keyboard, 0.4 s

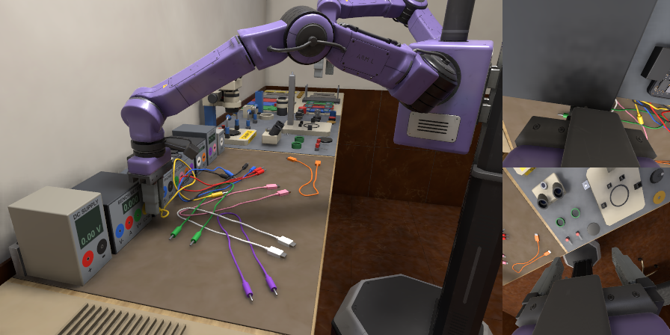R 259 152 1294, 0 100 0, 54 0 84, 94. L -211 362 684, -3 100 1, 26 0 97, 10. Base. Camera 412, 0 37 93, 100 0 0

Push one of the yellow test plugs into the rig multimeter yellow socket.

L> a6 w1 x10
